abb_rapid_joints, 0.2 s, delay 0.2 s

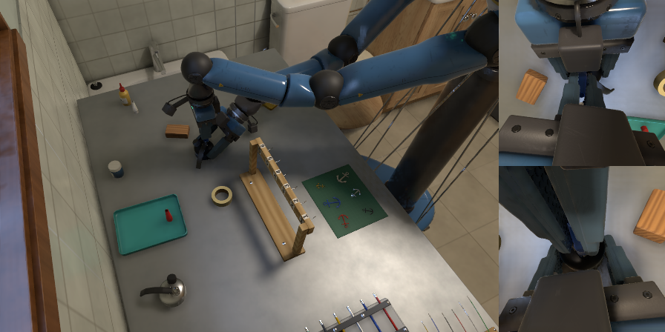R joints -34 44 50 1 -39 -1, 727 223 20, 67 47 -57, 57 -82 0, 59. L joints 0 60 47 0 -107 -160, 726 216 79, 0 0 -100, -34 94 0, 12. Torso joints 614. Base. Camera 602 886 831, 0 -59 -81, -100 -2 2
T_ROB_R: MoveAbsJ [-33.9,44.2,49.7,1.0,-39.0,-1.0], vmax, fine, tool0;
T_ROB_R: g_MoveTo 59.0;
T_ROB_L: MoveAbsJ [0.1,59.5,47.4,-0.1,-106.8,-160.1], vmax, fine, tool0;
T_ROB_L: g_MoveTo 11.5;
Set_torso [613.5];
Set_base [0.0,0.0,0.0];

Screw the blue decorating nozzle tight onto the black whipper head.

T_ROB_R: MoveAbsJ [-33.9,44.3,49.6,1.0,-39.0,-1.0], vmax, fine, tool0;
T_ROB_R: g_MoveTo 74.0;
T_ROB_L: g_MoveTo 23.5;
Set_base [0.0,-0.1,0.0];
